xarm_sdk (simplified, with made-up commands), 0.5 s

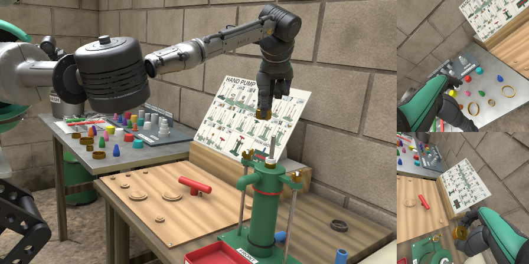R 564 -429 342, 3 1 -100, 76 65 3, 27, tips 15 25 124, 24 68 126, 6 67 125, -10 43 56, -22 42 51. L 384 349 241, 0 0 -100, -100 0 0, 96, tips 15 12 123, 21 -106 124, 4 -106 125, -12 -107 122, -28 -104 102. Camera -24 -956 501, 58 77 -27, 81 -59 6
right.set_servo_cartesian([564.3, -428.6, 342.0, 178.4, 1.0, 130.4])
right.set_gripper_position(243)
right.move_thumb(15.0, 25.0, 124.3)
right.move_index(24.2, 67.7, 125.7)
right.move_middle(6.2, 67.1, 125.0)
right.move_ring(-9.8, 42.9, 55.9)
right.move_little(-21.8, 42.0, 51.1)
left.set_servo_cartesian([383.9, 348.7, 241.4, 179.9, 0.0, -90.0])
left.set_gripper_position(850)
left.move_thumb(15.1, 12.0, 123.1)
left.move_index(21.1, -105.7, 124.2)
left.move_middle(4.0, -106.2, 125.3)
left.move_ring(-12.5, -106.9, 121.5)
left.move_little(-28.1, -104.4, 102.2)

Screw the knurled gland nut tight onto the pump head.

right.set_servo_cartesian([542.3, -484.7, 330.3, 178.5, 0.9, 130.4])
right.set_gripper_position(113)
right.move_thumb(16.8, 41.8, 120.2)
right.move_index(22.7, 58.1, 123.4)
right.move_middle(6.0, 60.4, 122.8)
right.move_ring(-9.9, 43.1, 55.7)
right.move_little(-21.1, 41.2, 50.9)
left.set_servo_cartesian([383.8, 348.7, 241.6, 180.0, 0.0, -89.9])
